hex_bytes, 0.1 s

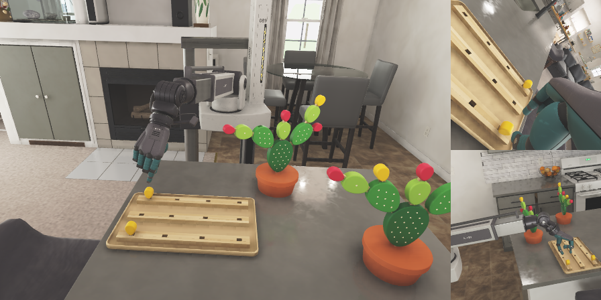R -194 407 687, -26 97 2, -5 1 -100, 15, tips 15 24 122, 15 71 123, 7 36 87, -9 31 78, -18 32 70. Base. Camera 507, 1 43 90, 100 -2 0

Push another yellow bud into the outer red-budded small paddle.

8028088687DC8047ECE7A8008268008007DA800800800800800800800800800800800800800
